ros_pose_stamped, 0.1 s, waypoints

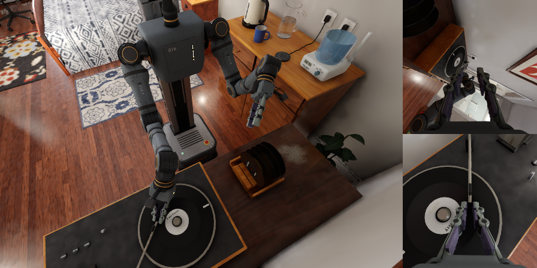R 687 -359 176, 43 -46 -78, -72 -69 1, 12. L 589 79 362, 63 -68 -37, 50 -1 87, 32. Camera 861 -250 890, -50 22 -84, 45 89 -3
right_pose: {position: {x: 0.6875, y: -0.3594, z: 0.1762}, orientation: {x: 0.868, y: -0.368, z: 0.306, w: 0.134}}
right_gripper: {position: 0.0116}
left_pose: {position: {x: 0.5895, y: 0.0790, z: 0.3615}, orientation: {x: 0.702, y: 0.441, z: 0.107, w: 0.549}}
left_gripper: {position: 0.0320}

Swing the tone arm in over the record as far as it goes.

right_pose: {position: {x: 0.6880, y: -0.3564, z: 0.1760}, orientation: {x: 0.871, y: -0.363, z: 0.307, w: 0.127}}
right_gripper: {position: 0.0336}
left_pose: {position: {x: 0.5900, y: 0.0807, z: 0.3618}, orientation: {x: 0.703, y: 0.439, z: 0.107, w: 0.549}}
